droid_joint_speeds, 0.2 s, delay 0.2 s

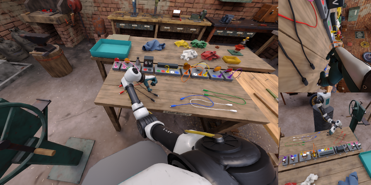R joints 36 -5 73 -61 -105 25, 482 -332 868, -55 -40 -73, 58 -81 0, 28, tips 16 17 107, 16 76 107, 6 44 75, -10 40 66, -22 39 59. Torso joints 297. Base. Camera 101 -33 1390, 57 -27 -78, -39 -92 3

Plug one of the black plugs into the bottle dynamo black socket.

[-0.21, 0.06, -0.04, 0.03, 0.08, 0.16, 0.79, 0.005, 0.026, 0.001, 0.008, -0.052, 0.005, 0.000, 0.000, 0.000, 0.000, 0.000, 0.000, 0.000, 0.000, 0.000, 0.000, 0.000, 0.000, 0.00]
